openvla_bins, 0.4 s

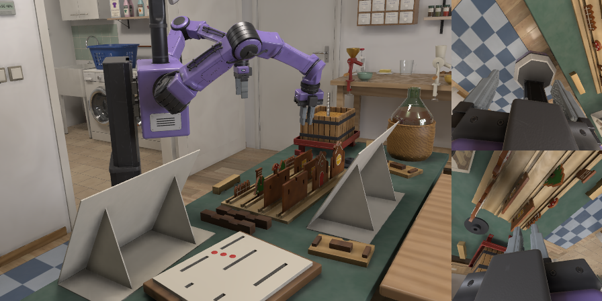R 302 -112 1607, -2 87 49, -98 8 -18, 17. L 71 -251 1888, 4 96 29, 19 28 -94, 94. Camera 625, -4 -96 -29

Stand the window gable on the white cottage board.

165 135 129 136 181 143 46 128 128 128 128 128 128 255
